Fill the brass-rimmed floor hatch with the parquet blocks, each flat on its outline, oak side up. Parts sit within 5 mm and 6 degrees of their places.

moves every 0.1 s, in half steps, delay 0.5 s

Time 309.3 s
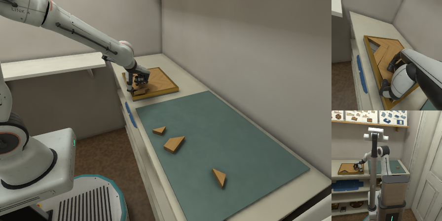C538 R452613454487599506537499593022t524537655i524595657m509564589r485561579l469559572e390498353

Rt500498500i500502500l501500500
Rt500497500i500503500l501500500
Rt499497500i499504500m500499504r500499502l501499502
Rm500499508r501495505l501497504
Rt499499499m500499508r500497508l501497508
Rm500500508r500499505l500500505
Rm499499507r500500503l501500503
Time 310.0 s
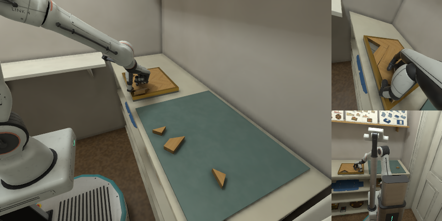C538 R452613454488599506537499593025t524535655i524597657m509564589r485561579l469559573e390498353

R499496497m499499506r500500503l501500502
R499490497m500499504l501500502
R499482497r500500503l500500502
R499476497r500500503l500500503
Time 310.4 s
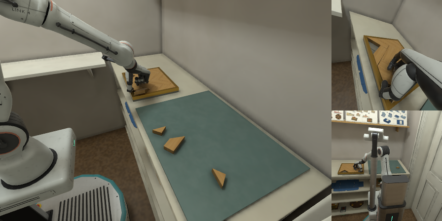C538 R452613454487599506537499593027t523533655i523600657m509563598r486557587l469556580e390498353

R507476494r500500503
R523478488500504500500r500500503
R543486477498510499500t501507500i501495499l501499501
R566492463496514498500
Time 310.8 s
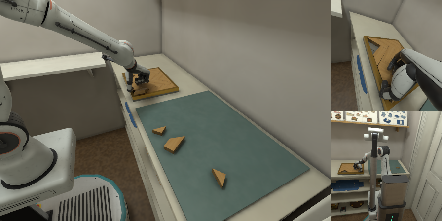C538 R452611454488599506537499593027t523533654i523600657m509562605r486557590l469556582e389498352

R585496449496518498500i501495500
R596498439496520498500t500499500i500499500
R599498431496522498500t500503499i500496499m500500498r500501497l500501497
R598500424497522497500t500501500i500498500m500500501r500501500l500501500
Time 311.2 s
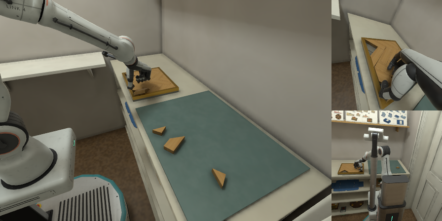C538 R457607452488599506540499592025t523534654i523599657m509562605r486557594l470556584e389497351

R595498421495522496500t500502499i501495499m500500499r500500499l500500499
R593498416495524496500t500499501i500500501m500500502r500500502l500499501
R591498409495524496500
R584498405495522496500
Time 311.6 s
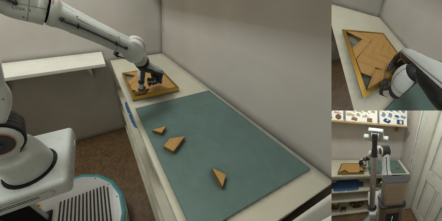C538 R477607439489599505553502585018t524539654i524594656m509562605r486557593l470555584e395499350

R581498402495522496500
R576498398495522496500
R572498394495524496500
R568498392495524496500
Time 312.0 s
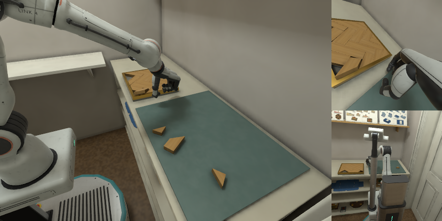C538 R497607421491599505567502574016t524540655i525592656m509562605r486557594l470555584e400500348

R565498384495522496500
R560498380495522496500
R554498379495524496500
R548498377495524496500
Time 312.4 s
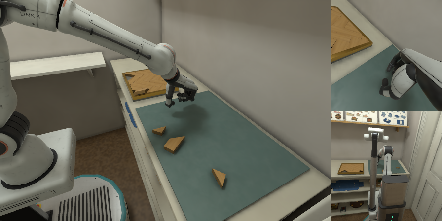C538 R516607397493600504580503560016t524540655i524593657m509562606r486557594l469555584e405501344

R544498373495522496500
R539498369495522496500
R531500367497522497500
R525498365497524497500
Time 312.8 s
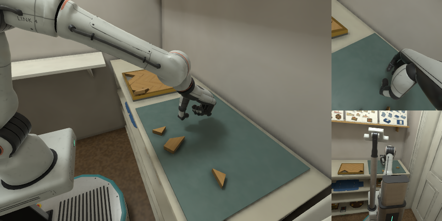C538 R528607374495600503588503547016t524540655i524593657m509562606r486557594l469555584e409502339

R519498369495522496500
R514498382494520498500
R509502404496516498500
R503506432496512498500
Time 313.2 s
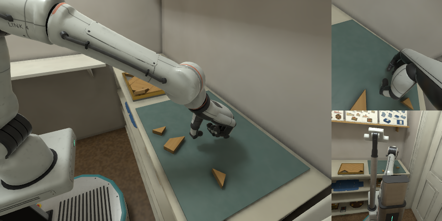C538 R537607346498600502595502532016t524540655i524593657m509562606r486557594l469555584e412504332

R499508461
R498508484
R499510497
R497508503
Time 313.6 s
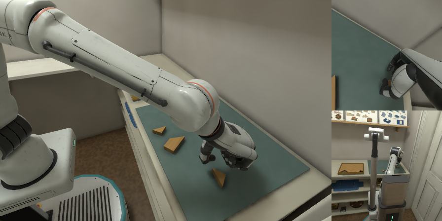C538 R541607320499600502599501517016t524540655i524593657m509562606r486557594l469555584e414505326

hold
R497498501
hold
hold
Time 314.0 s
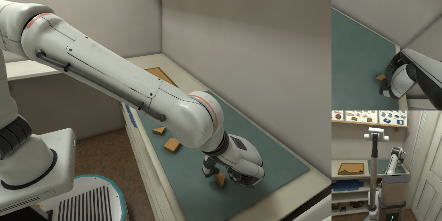C538 R541610315499600500599500515016t524540655i524593657m509562606r486557594l469555584e415506324

R497504501501502498500
R499510502
R500516500
R500516500
R498514499
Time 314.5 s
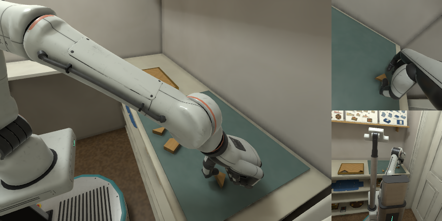C538 R541610315500600500599500515016t524540655i524593657m509562606r486557594l469555584e415506324

R497508501
R498504499
R498502499
hold
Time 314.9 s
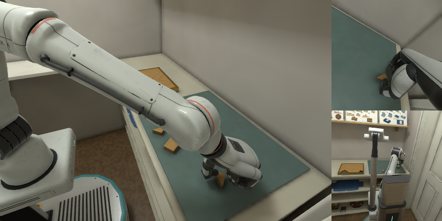C538 R541613315500600500599500514016t524540655i524593657m509562606r486557594l469555584e416507324

R497498501
Rt500503500i500497500
Rt500505500i500495500
Rt500505500i500495500
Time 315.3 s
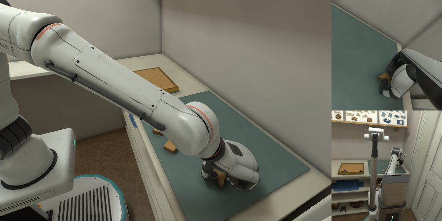C538 R541615315500600500599500514016t524540655i524593657m509562606r486557594l469555584e417507324

Ri501495500
Rt500500499i500497499m500500499r500500499
Rt501501498i501497498m500500497r500500497l501501498
Rt501504498i501495498m500500496r500500496l501501497
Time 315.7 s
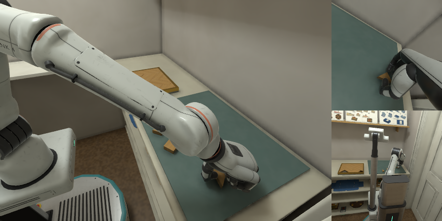C538 R541615315500600500599500514011t524543655i525590657m509562606r486557594l469555584e417507324

R497492501i501496499m500500496r500500496l501501497
R497486501m500500496r500501497l500501497
R498478499t500506498i500495498m500500496r500501497
R498472499t500507498i500494498m500501496r499501497l500501498
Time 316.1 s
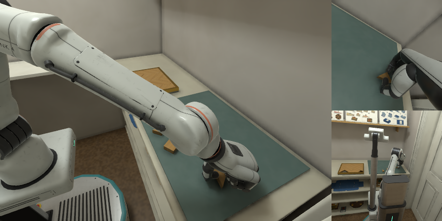C538 R541615315500600500599500514011t524543655i525588656m509562605r486557593l470555584e417507324

R498470499i501493497r499501497l500500498
R497476501t501508497m500500497r500501497l500500498
R498484499i501492496m500500498r500501497l500500498
R498490499
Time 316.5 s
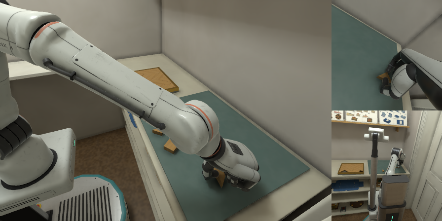C538 R541613315500600500599500514010t525543655i525588657m509562599r486558588l470557580e416506324

Rt501510496i502491495m500501498r500501498l501501498
hold
Rt501511496i502489495m500500497r500501498l501501498
hold
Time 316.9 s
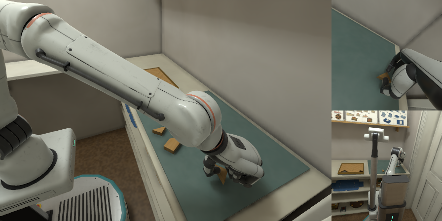C538 R541608315500600500599500514010t524543655i525588657m509562595r486559585l469557577e414505325

R498496506t501512495i502488495m500500497r499501498l500501498
R495488522
R493480543m500501498r499501498
R488474573
R482478603500498500500
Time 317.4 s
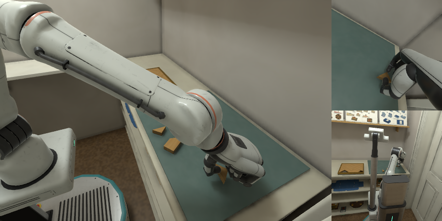C538 R541608315500600500599500514011t524543655i525588657m509563592r486560582l470558574e414505325

R474484622
R467494632499496502500
R460498635
R456498633500496500500
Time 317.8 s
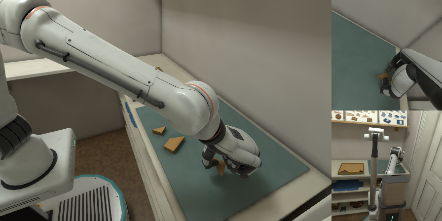C538 R540604327501600500599499514011t524543655i525588657m509564589r485561580l469559573e412504328

R449498630
R444498622500496500500
R438500619502496501500
R433498615
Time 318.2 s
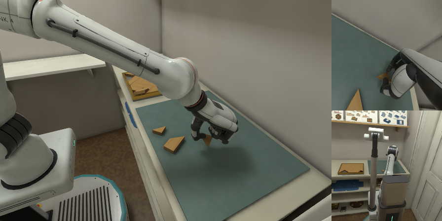C538 R534603352500600499599500516011t524543655i525588657m509564589r485561580l469559573e405501336

R427498614502498501500
R425498605502496501500
R419500602502496501500
R417500597
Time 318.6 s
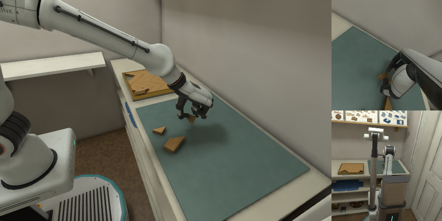C538 R522603379501600499598499518011t524543655i525588657m509564589r485561580l469559573e398498342

R413500591501498503500
R408498587501496503500
R404500581
R402498577501496503500
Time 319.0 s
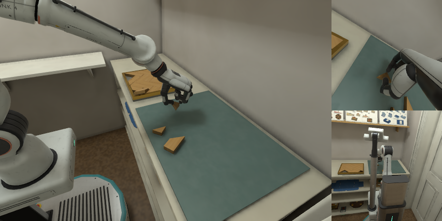C538 R504603406502600499598498520011t524543655i525588657m509564589r485561580l469559573e391497345

R400500570501496503500
R403500565
R407500554501498503500
R416502543498496504500
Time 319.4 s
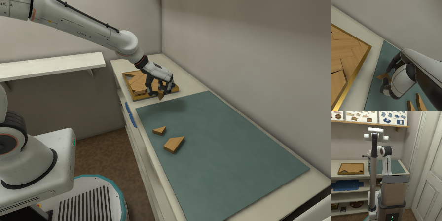C538 R486603423502600499598498522011t524543655i525588657m509564589r485561580l469559573e385496347

R437506530
R459512519
R479516508
R494516499
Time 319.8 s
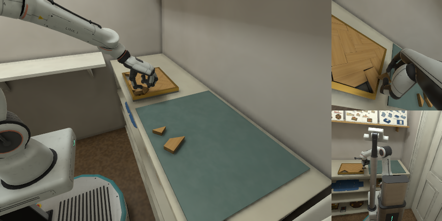C538 R465603438503600499597497524011t524543655i525588657m509564589r485561580l469559573e380495347

R500514496
R502508496502500501500
hold
hold
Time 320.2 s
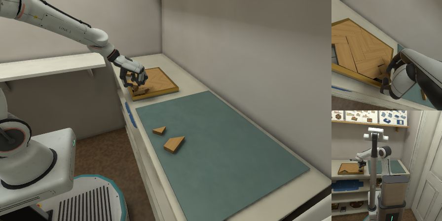C538 R455605443502600498597498525011t524543655i525588657m509564589r485561580l469559573e379495349

R502506494501502503500
R503508493500504504500
R503512493500504504500
R503516493
